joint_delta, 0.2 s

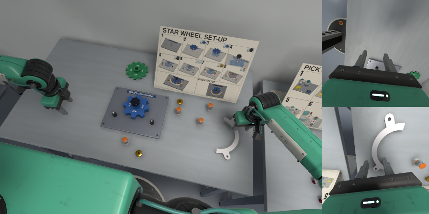R joints 44 73 -66 103 -107 74 15, 490 -472 72, 0 -1 -100, -25 97 -1, 42. L joints 92 58 -117 133 -107 71 -6, 396 247 148, 1 0 -100, 99 12 1, 51. Torso joints 771. Base. Camera 116 -201 825, 46 10 -88, 22 -98 1

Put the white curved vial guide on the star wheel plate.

R480483491475483472492500 B500500500
